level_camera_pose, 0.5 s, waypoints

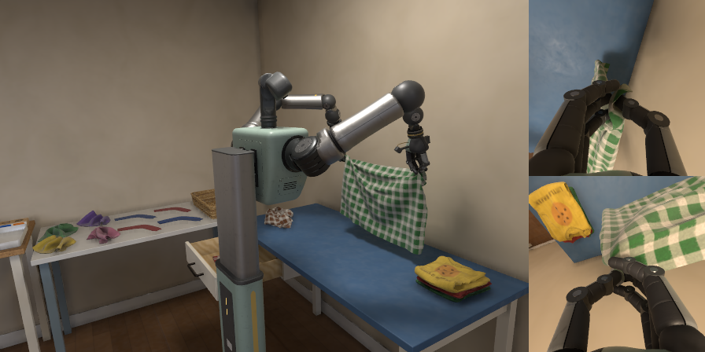R 632 300 1408, 22 97 12, -26 -6 96, 0, tips 0 -2 141, 23 -2 142, 0 13 148, -23 -2 142. L 393 299 1803, 22 97 13, 78 -26 57, 0, tips 0 5 141, 23 -5 144, 0 -13 147, -23 -4 143. Base. Camera 1559, -1 21 98, 100 5 0
R658575602522597512474494596000t500500500i500500500m500500500r500500500 L598575701522597513578474557000t500500500i500500500m500500500r500500500 B500500500

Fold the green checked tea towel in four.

R659576602522597512498488599000t500512492i500500499m500482493r500498499 L599575702521597513563477574001t500485492i500506497m500515494r500504498 B501500500
